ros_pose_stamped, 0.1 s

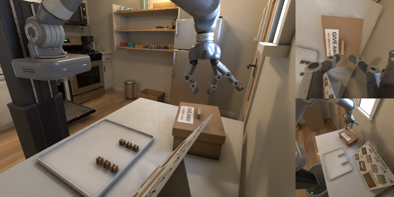R 739 79 231, 9 0 -100, 99 4 9, 24, tips 0 -25 176, 30 124 157, 0 22 178, -30 124 157. Base. Camera 729 -565 421, -30 88 -36, 94 33 1
pose: {position: {x: 0.7394, y: 0.0789, z: 0.2309}, orientation: {x: 0.692, y: 0.720, z: 0.033, w: 0.034}}
gripper: {position: 0.0242}
thumb: {thumb_x: 0.0000, thumb_y: -0.0254, thumb_z: 0.1757}
index: {index_x: 0.0303, index_y: 0.1244, index_z: 0.1571}
middle: {middle_x: 0.0000, middle_y: 0.0221, middle_z: 0.1779}
ring: {ring_x: -0.0303, ring_y: 0.1243, ring_z: 0.1571}
base: {forward: 0.0000, left: 0.0000, turn_left: 0.000}

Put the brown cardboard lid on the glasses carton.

pose: {position: {x: 0.7395, y: 0.0790, z: 0.2547}, orientation: {x: 0.692, y: 0.720, z: 0.031, w: 0.032}}
gripper: {position: 0.0241}
thumb: {thumb_x: 0.0000, thumb_y: -0.0255, thumb_z: 0.1758}
index: {index_x: 0.0303, index_y: 0.1236, index_z: 0.1575}
middle: {middle_x: 0.0000, middle_y: 0.0228, middle_z: 0.1778}
ring: {ring_x: -0.0303, ring_y: 0.1239, ring_z: 0.1575}
base: {forward: 0.0001, left: 0.0000, turn_left: 0.000}
